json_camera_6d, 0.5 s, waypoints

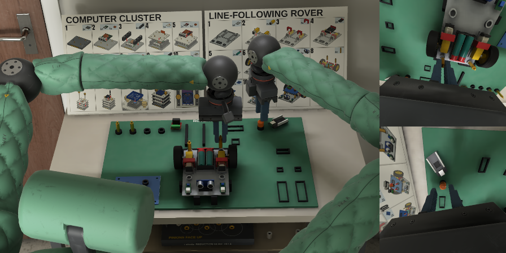R 206 -39 1802, 4 77 64, 24 61 -75, 30. L 82 29 1689, 4 77 64, -100 1 4, 8. Camera 1190, -4 -77 -64
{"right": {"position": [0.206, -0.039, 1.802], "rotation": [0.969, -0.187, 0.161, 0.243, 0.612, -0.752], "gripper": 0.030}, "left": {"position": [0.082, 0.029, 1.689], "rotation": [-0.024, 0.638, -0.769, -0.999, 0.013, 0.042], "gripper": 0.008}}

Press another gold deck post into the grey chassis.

{"right": {"position": [0.206, -0.039, 1.802], "rotation": [0.969, -0.187, 0.159, 0.241, 0.612, -0.753], "gripper": 0.030}, "left": {"position": [0.084, 0.030, 1.689], "rotation": [-0.024, 0.638, -0.770, -0.999, 0.015, 0.044], "gripper": 0.000}}
